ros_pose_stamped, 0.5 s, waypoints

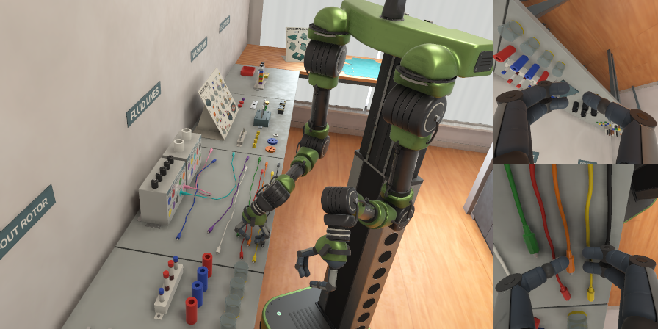R 368 -72 858, 2 5 -100, -86 51 1, 17, tips 0 -18 129, 12 17 130, -12 16 130. L 398 338 1088, 47 -6 -88, -16 97 -15, 17, tips 0 18 129, 12 -16 130, -12 -16 130. Base. Camera 865 930 1895, -35 -77 -53, -93 37 7
right_pose: {position: {x: 0.3678, y: -0.0722, z: 0.8582}, orientation: {x: -0.496, y: 0.868, z: 0.017, w: 0.019}}
right_gripper: {position: 0.0172}
right_thumb: {thumb_x: 0.0000, thumb_y: -0.0176, thumb_z: 0.1294}
right_index: {index_x: 0.0115, index_y: 0.0170, index_z: 0.1302}
right_middle: {middle_x: -0.0115, middle_y: 0.0165, middle_z: 0.1305}
left_pose: {position: {x: 0.3982, y: 0.3375, z: 1.0880}, orientation: {x: -0.098, y: 0.965, z: -0.055, w: 0.238}}
left_gripper: {position: 0.0172}
left_thumb: {thumb_x: 0.0000, thumb_y: 0.0179, thumb_z: 0.1293}
left_index: {index_x: 0.0115, index_y: -0.0165, index_z: 0.1301}
left_middle: {middle_x: -0.0115, middle_y: -0.0165, middle_z: 0.1301}
base: {forward: 0.0000, left: 0.0000, turn_left: 0.000}

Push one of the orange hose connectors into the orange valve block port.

right_pose: {position: {x: 0.3720, y: -0.0749, z: 0.8505}, orientation: {x: -0.496, y: 0.866, z: 0.024, w: 0.056}}
right_thumb: {thumb_x: 0.0000, thumb_y: -0.0173, thumb_z: 0.1294}
right_index: {index_x: 0.0115, index_y: 0.0170, index_z: 0.1305}
right_middle: {middle_x: -0.0115, middle_y: 0.0163, middle_z: 0.1305}
left_pose: {position: {x: 0.3980, y: 0.3375, z: 1.0881}, orientation: {x: -0.098, y: 0.965, z: -0.055, w: 0.238}}
left_gripper: {position: 0.0176}
left_thumb: {thumb_x: 0.0000, thumb_y: 0.0179, thumb_z: 0.1291}
left_index: {index_x: 0.0115, index_y: -0.0168, index_z: 0.1303}
left_middle: {middle_x: -0.0115, middle_y: -0.0168, middle_z: 0.1303}
base: {forward: 0.0001, left: 0.0000, turn_left: 0.000}
